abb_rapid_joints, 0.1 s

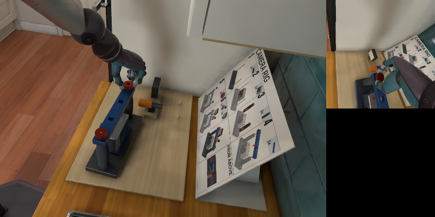R joints 0 43 34 104 -12 8 -24, 498 292 167, -1 0 -100, 56 83 0, 21, tips 14 30 123, 23 64 124, 6 67 125, -10 40 59, -21 40 54. Torso joints 865. Camera 753 -268 643, -18 72 -68, 94 33 10
MoveAbsJ [0.4,42.7,34.4,104.1,-12.3,7.5,-24.4], vmax, fine, tool0;
g_MoveTo 20.8;
Set_thumb [13.7,29.8,123.4];
Set_index [23.2,64.3,124.4];
Set_middle [5.6,67.0,124.8];
Set_ring [-9.5,40.1,58.9];
Set_little [-21.2,40.1,53.8];
Set_torso [865.4];

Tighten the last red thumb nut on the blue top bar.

MoveAbsJ [-24.5,35.5,7.7,108.0,-0.6,-0.5,-6.7], vmax, fine, tool0;
g_MoveTo 6.4;
Set_thumb [16.4,45.9,118.6];
Set_index [22.2,58.0,122.7];
Set_middle [5.7,57.4,121.8];
Set_ring [-9.5,41.1,57.3];
Set_little [-21.2,40.8,52.1];
